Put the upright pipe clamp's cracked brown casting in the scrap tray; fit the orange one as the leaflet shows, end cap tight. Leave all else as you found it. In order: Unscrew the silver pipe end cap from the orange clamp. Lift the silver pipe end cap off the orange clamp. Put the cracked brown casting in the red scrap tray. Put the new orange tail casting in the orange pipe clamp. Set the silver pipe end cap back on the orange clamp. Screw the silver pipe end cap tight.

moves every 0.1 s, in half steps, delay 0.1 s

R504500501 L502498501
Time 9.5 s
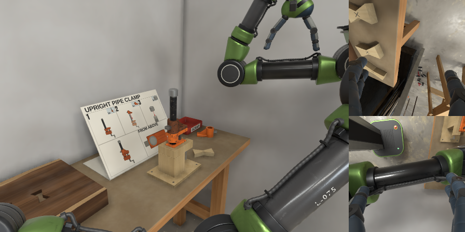C519 R599506446500600500413500549126t500425646i512574647m488574647e559531467 L433614285454588487579533448126t500575645i512426647m488426647e525585317

B497499505
B491496517
B483492533
B474488548
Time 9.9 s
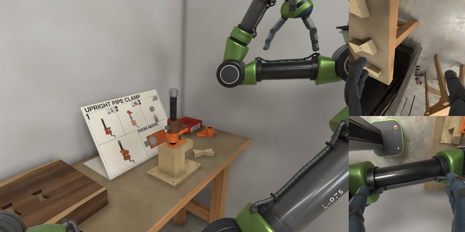C519 R598506445501600500411501546126t500425646i512574647m488574647e559531465 L437614279455588485580533450126t500575645i512426647m488426647e528585315

B468484560
B464482568
B462481571
B463482570
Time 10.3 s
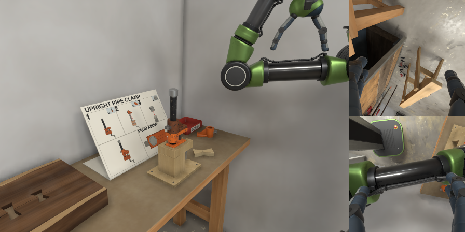C519 R602506436500600500404500529126t500425646i512574647m488574647e558530451 L473614244458588477588533466126t500575645i512426647m488426647e552586298

B466483565
R499500502 B472486555
B478489542
B487494526
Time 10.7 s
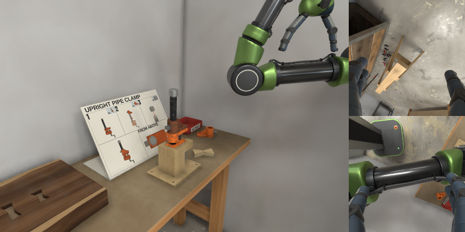C519 R605506429500600500401500512126t500425646i512574647m488574647e560531435 L512613218462588470592534482126t500575645i512426647m488426647e583585284

hold
hold
hold
hold
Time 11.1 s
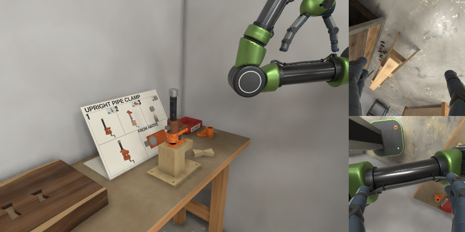C519 R604506428501600500400501509126t500425646i512574647m488574647e560531431 L518614214463588469593533484126t500575645i512426647m488426647e590585281

hold
hold
hold
hold
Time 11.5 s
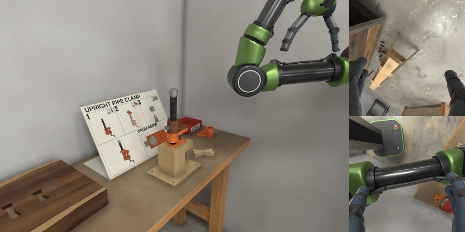C519 R605506428500600500400500509126t500425646i512574647m488574647e560531431 L519614214463588469593533485126t500575645i512426647m488426647e590585281

hold
hold
hold
R497502503499500490500t500501500i500499500m500499500 L492490515501506504500t500498500i500502500m500502500
R487508506499502475500t500510500i500490500m500490500 L478482531500516506500t500490500i500510500m500510500
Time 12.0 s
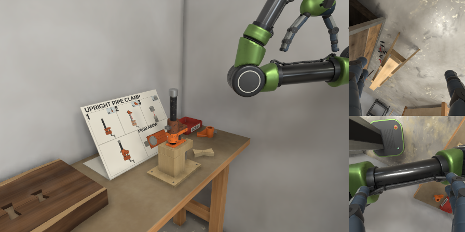C519 R605506428501600500400501509126t500425646i512574647m488574647e560531431 L519614214463588469593533484126t500575645i512426647m488426647e590585281

R475516509500504456500t500512500i500488500m500488500 L457472555501528510500t500488500i500512500m500512500
R468520511500506442500t500511500i500489500m500489500 L444462574499536513500t500489500i500511500m500511500
R470524512502508431500t500510499i500490499m500490499 L434454591500544515500t500489500i500511500m500511500
R475524513502512427500t500511500i500489500m500489500 L434450597500548516500t500489500i500511500m500511500
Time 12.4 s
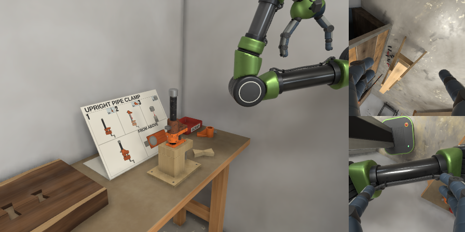C519 R602508429521598500403521511108t500437646i512562647m488562647e563541432 L513610221456586475589538473108t500563646i512438647m488438647e590586284

R481520514506512426500t500511500i500489500m500489500 L435448603500550516500t500489500i500511500m500511500
R487514514508514425500t500511500i500489500m500489500 L438446606500550516500t500489500i500511500m500511500
R492504515512512424500t500506500i500495500m500495500 L441444608498550515500t500489500i500511500m500511500
R495494514515512425500t500501500 L443444609498550515500t500489500i500511500m500511500
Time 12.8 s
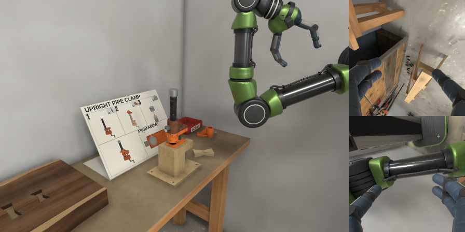C519 R599511431560580500421559518083t500449646i512549647m488549647e570560433 L501602238443581489574545450083t500551646i512451647m488451647e588587289

R495482514518510424500t500505500i500496500m500496500 L446444612498550515500t500497500i500502500m500502500
R495472512520508424500t500515499i500488500m500488500 L450444613497550513500t500488498i500509499m500509499
R491462513520506424500t500503500i500497500m500497500 L453442615495550514500t500498500i500502500m500502500
R487452514520504424500t500497500i500502500m500502500 L455442616495550514500t500488498i500510499m500510499
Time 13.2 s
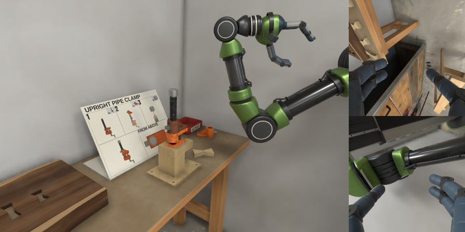C519 R598508433588547502455584530070t500456646i512543647m488543647e579574435 L491593256436577505553549431065t500541646i512459647m488459647e585587294

R479444514520502424500t500493500 L460442619495550514500t500502500i500499500m500499500
R471436514520498424500 L465444620495550514500i500499500m500499500
R461432515520494424500 L469444619495550512500t500505501
R453430517518490422500 L471444620493550512500
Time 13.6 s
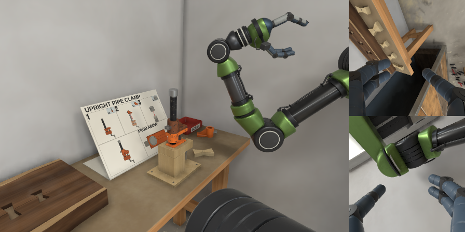C519 R595498435600505503495591541073t500454646i512545647m488545647e587583436 L484584276434572522528550418056t500537645i512463646m488463646e582586299

R441430520514488422500 L473442621493550512500
R430432526509486421500 L478442622493550512500
R419438531505484420500 L482444623493550512500
R410444535501480421500 L484444623493550512500
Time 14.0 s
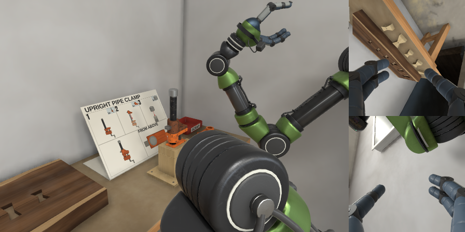C519 R585485438592461508531581550074t500454645i512545647m488545647e593588436 L479574297438569537500547412060t500539646i512462647m488462647e578584305

R399454540497478420500 L487444624491550513500
R392466546491478422500 L491444625491550513500
R388480552485478423500 L494444626491550513500
R387494558480478427500 L497444625492550515500
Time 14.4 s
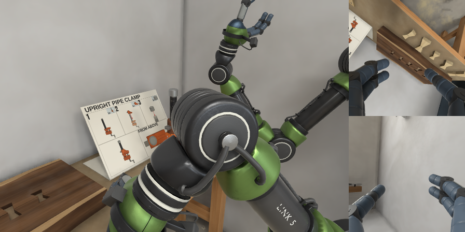C519 R568476444564425517557561555074t500454645i512545647m488545647e599593436 L476565318446567551471542414060t500539646i512462647m488462647e573580311

R389510564474480430500 L499444625492550515500
R395524569469480434500 L503444624491550513500
R401538571464482437500 L506444625489550513500
R408550573461484442500 L508446626489550513500
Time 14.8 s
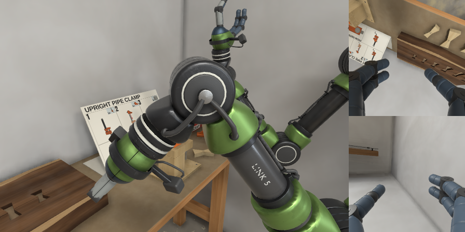C519 R548476455526410534572542556074t500454645i512545647m488545647e604597436 L476556339457567561445534424060t500539646i512462647m488462647e569575318

R418560572460488447500 L511448622492550515500
R430564569462490452500 L511450615491548513500
R444564559464492458500 L514454602493542512500
R458562551466494466500 L514458589493536510500
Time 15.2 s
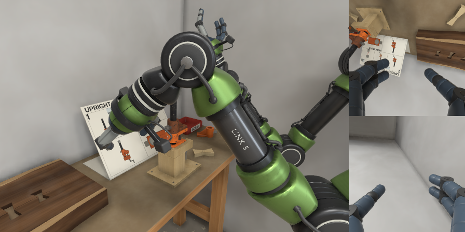C519 R532486467495416554579530554074t500454645i512545647m488545647e609599436 L477548360471568567423525441060t500539646i512462647m488462647e565569326

R467558546467496472500 L514464579494532510500
R474562549468500474500 L514464579494534510500
R474578555461500471500 L518460595493540512500
R475594561456502469500 L522454610491546513500
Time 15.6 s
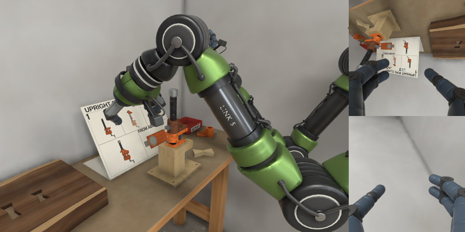C519 R525497476479430568582525551074t500454645i512545647m488545647e611601436 L479542374481570569411518458060t500539646i512462647m488462647e562564333

R482606563450504468500 L525448622492550515500
R492614562450506468500 L528448625491552513500
R501618558448508471500 L530448624492552515500
R511620553449512473500 L534450623491552513500
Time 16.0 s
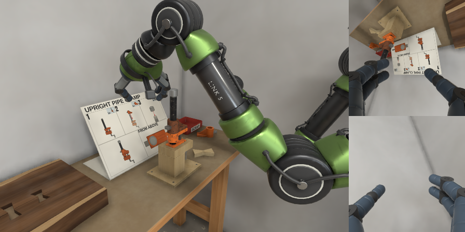C519 R521514487470455584587522543074t500454645i512545647m488545647e615602436 L483534393495572569402510483060t500539646i512462647m488462647e560555342

R519620547447514475500 L537452625491552513500
R528620542448518477500 L539456624493552510500
R537620537449520479500 L542462621493550510500
R546620531449522481500 L541470609494544508500
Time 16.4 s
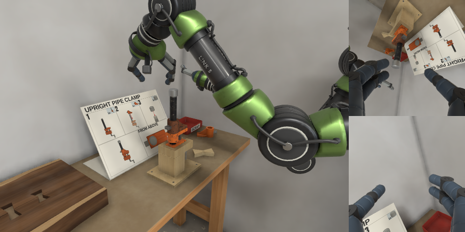C519 R523535496472486595593519531074t500454645i512545647m488545647e618604436 L489527414511576564401503513060t500539646i512462647m488462647e559543353

R554618524450524483500 L534486586495534505500
R561614516452528482500 L527500559499520502500
R567612510452530484500 L518514536501510502500
R571610503453532486500 L513520523
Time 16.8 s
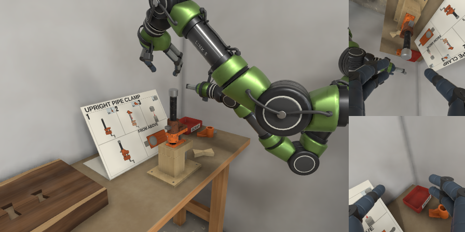C519 R531556501484516597598515513074t500454645i512545647m488545647e622605435 L495524431521579557406500535060t500539646i512462647m488462647e560533361

R578608497455534488500
R583602492455538488500 L505506505500500500500
R587598484457540487500 L504500499
R588590480459540488500
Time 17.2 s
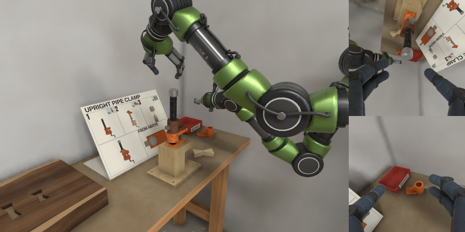C519 R544576502505541591599508491074t500454645i512545647m488545647e626606434 L496526434522579557407500536060t500539646i512462647m488462647e561534362

R584582475464540489500
R575568473469536492500
R560550475478530494500
R543532482484522496500
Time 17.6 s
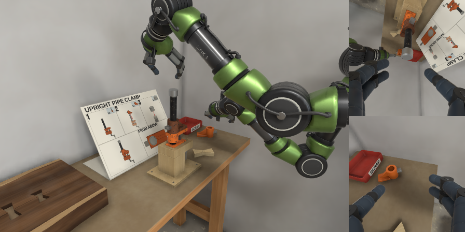C519 R559591498527559576595497469074t500454645i512545647m488545647e629607434 L496526434522579557407500536060t500539646i512462647m488462647e561534363

R524518489491512496500
hold
hold
R501498498
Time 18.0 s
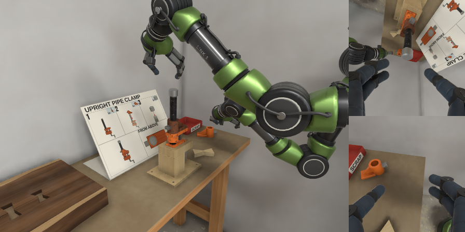C519 R564595496535563569592493461074t500454645i512545647m488545647e630608434 L496526434522579557407500536060t500539646i512462647m488462647e561534363

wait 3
R503496497
L505496495
R503496495
hold
hold
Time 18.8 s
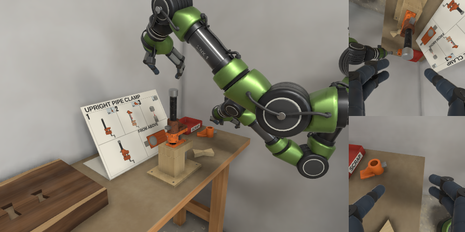C519 R564595495535563569592492460074t500454645i512545647m488545647e630608434 L496526434522579557407500536060t500539646i512462647m488462647e561534362

hold
L504512507500506500500t500495500i500505500m500505500
L504526522500514500500
L505548540500530500500t500495500i500505500m500505500
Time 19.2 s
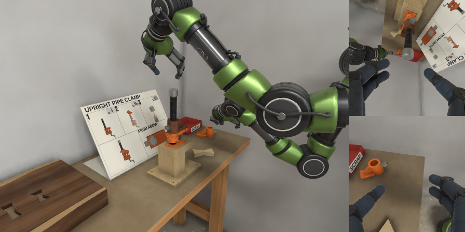C519 R564595495535563569592492460074t500454645i512545647m488545647e630608434 L497527434523579557407500537056t500537646i512464647m488464647e561534362

L506562552502540499500i500502500m500502500
R502498499 L511572553502540499500t500489498i500508499m500508499
L515568548502532499500t500496499i500503499m500503499
L518556536501520502500t500489498i500509499m500509499
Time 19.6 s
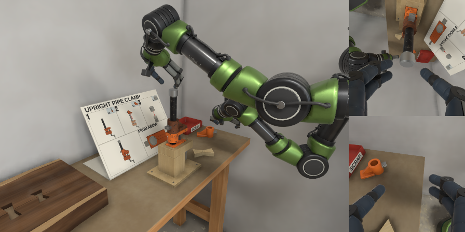C519 R564595495535563569592492460074t500454645i512545647m488545647e630608434 L498538443535579551417501556042t500529645i512470646m488470646e561529365

L520540526t500504501i500498501m500498501
L517530516
L513520511
L510512506i500498500m500498500
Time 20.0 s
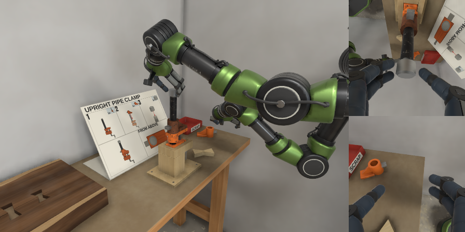C519 R564595495535563569592492460074t500454645i512545647m488545647e630608434 L500545447537579548421500561043t500530645i512470647m488470647e563530367

hold
hold
hold
Lt500496500i500504500m500504500
Lt500488500i500512500m500512500
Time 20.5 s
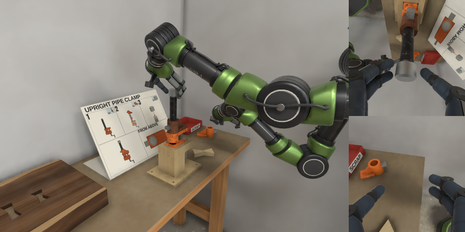C519 R564595495535563569592492460074t500454645i512545647m488545647e630608434 L501546448537579549421500561045t500532646i512469647m488469647e564532367

Lt500488500i500512500m500512500
Lt500496499i500503499m500503499
Lt500489496i500509497m500508497
Lt500480491i500516494m500515494
L503498497500496500500t500475489i500520493m500519494
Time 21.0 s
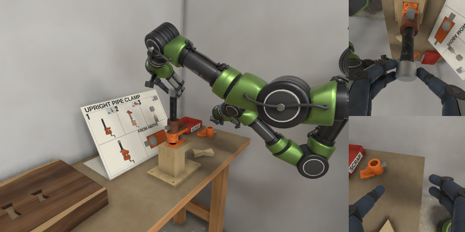C519 R564595495535563569592492460074t500454645i512545647m488545647e630608434 L501546448537579549421500561029t500523645i512476646m488477646e564532367

L503496495502474499500i500520493m500518494
L506496492502448499500i500521493m500519494
L508496492502424499500
L510496493500410500500m500519493
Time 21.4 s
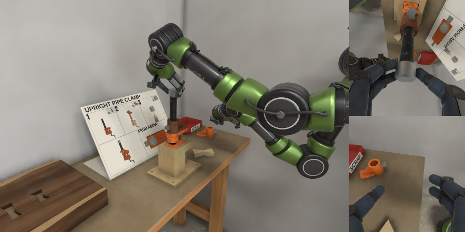C519 R564595495535563569592492460074t500454645i512545647m488545647e630608434 L501546448532579553414500552026t500522644i512478646m488478646e565538367

L511496495500402500500t500476489
L512496497500398500500
L512496499500398500500
L512496499500398500500
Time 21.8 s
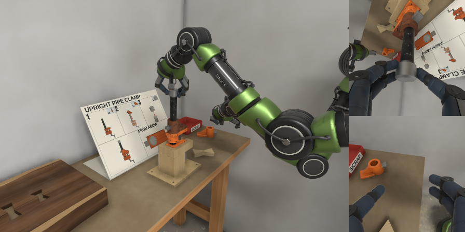C519 R564595495535563569592492460074t500454645i512545647m488545647e630608434 L501546448501579561400501501026t500522644i512478646m488479646e574553371

L511496501501400502500
L511496501501400502500
L511496503498398501500
L509496504498398501500
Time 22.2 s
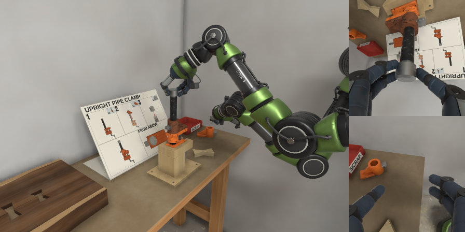C519 R564595495535563569592492460074t500454645i512545647m488545647e630608434 L502546448468579553416501446026t500522644i512478646m488479646e583556379

L510496506498402501500
L508496506498406501500
L507496504498420501500
L506496500498446501500
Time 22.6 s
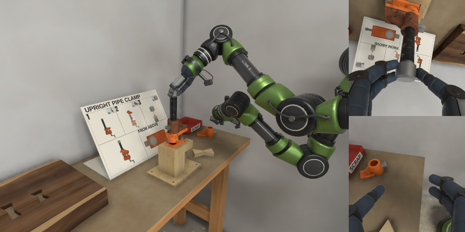C519 R564595495535563569592492460074t500454645i512545647m488545647e630608434 L502546448445579527458501409026t500522644i512478646m488479646e587544389

hold
hold
hold
hold
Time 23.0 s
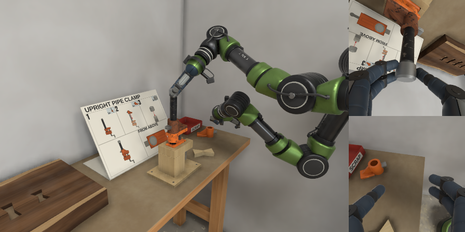C519 R564595495535563569592492460074t500454645i512545647m488545647e630608434 L502546448440579513480500402026t500522644i512478646m488479646e588533393

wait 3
L503494497
hold
hold
L503494497500504500500t500485495i500512496m500512496
L503494495500512500500t500497499i500502499m500502499
